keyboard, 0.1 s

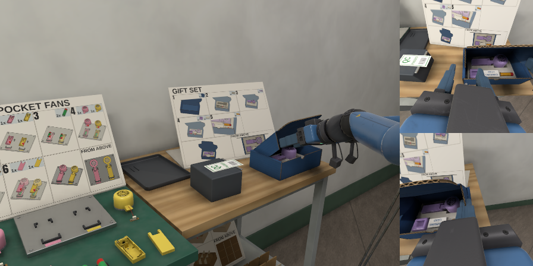R 420 367 1099, -55 39 73, 79 -2 61, 2. L 290 332 943, -52 49 70, 85 18 50, 50. Base. Camera 468, 1 31 95, 100 -2 0

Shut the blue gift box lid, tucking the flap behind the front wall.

R> r1 x2 L> d7 r18 w1 k6 e3 j2
